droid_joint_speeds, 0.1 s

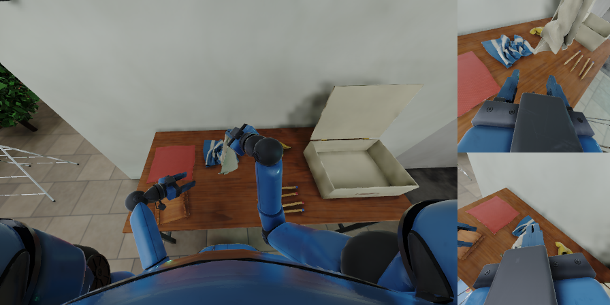R joints -21 13 143 6 -96 -32, 514 -26 443, 77 41 -49, 62 -66 43, 2. L joints 25 -16 123 60 -84 -64, 439 174 220, 59 -68 -45, -74 -67 5, 59. Torso joints 756. Base. Camera 104 -3 874, 60 -2 -80, -4 -100 0

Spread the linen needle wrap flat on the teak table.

[0.46, 0.00, -0.11, 1.04, 0.05, -0.32, 1.00, 0.03, -0.06, -0.18, 0.55, 0.17, -0.39, 0.38, 0.000, 0.000, 0.000, 0.00]
